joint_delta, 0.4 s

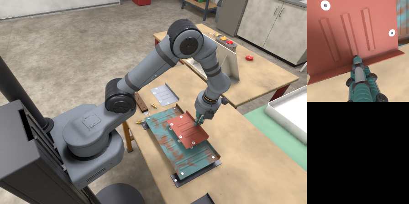R joints -8 38 40 108 3 41 111, 542 -114 102, 3 14 -99, -31 94 13, 7. Torso joints 879. Base. Camera 29 -405 802, 44 55 -71, 78 -62 -1

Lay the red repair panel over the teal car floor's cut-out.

R492508546503523452502493 B500500500
